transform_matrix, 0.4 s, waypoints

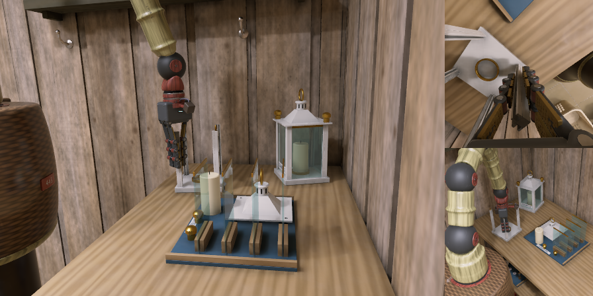R 492 219 101, 0 0 -100, -76 -65 0, 14. Base. Camera 636 -793 365, -1 97 -22, 100 0 -4
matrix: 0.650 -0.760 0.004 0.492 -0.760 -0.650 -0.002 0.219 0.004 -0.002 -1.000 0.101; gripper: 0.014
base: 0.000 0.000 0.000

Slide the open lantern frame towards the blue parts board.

matrix: 0.650 -0.760 -0.004 0.489 -0.760 -0.650 -0.006 0.218 0.002 0.007 -1.000 0.100; gripper: 0.046
